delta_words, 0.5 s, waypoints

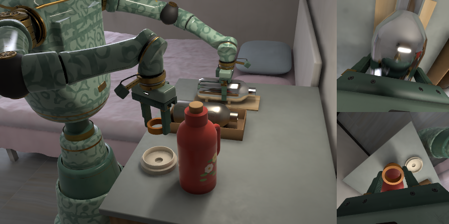R -59 463 721, 2 100 1, -76 1 65, 52. L 212 684 1307, 0 100 0, -30 0 -95, 98. Base. Camera 729, -3 51 86, 100 7 0

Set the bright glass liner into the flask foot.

R right 0 tipaway 0 close 3 L up 21 tipaway 0 close 6 B500500500
